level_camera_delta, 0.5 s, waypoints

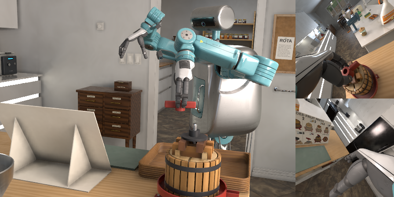R -66 83 1625, 0 100 0, -99 0 -13, 96, tips 15 -12 123, 21 106 124, 4 106 125. L 109 197 1042, -1 100 -1, 0 1 100, 23, tips 15 -28 124, 24 -67 125, 6 -66 125. Base. Camera 506, 0 18 98, 100 -3 0

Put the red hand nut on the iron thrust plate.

R500500500500500500500 L539510438500491500485t501481495i499509498m500510497 B500500500
